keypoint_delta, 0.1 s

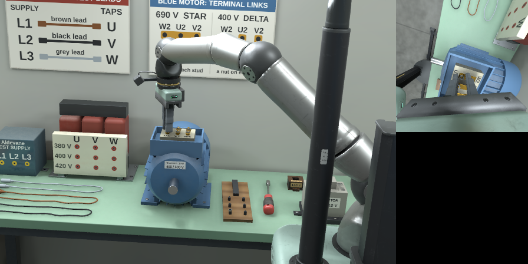R -69 556 1601, 0 100 0, -34 0 94, 17. Camera 800, 1 34 94, 100 -4 0

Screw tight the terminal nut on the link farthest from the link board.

R500499499516500511485500490
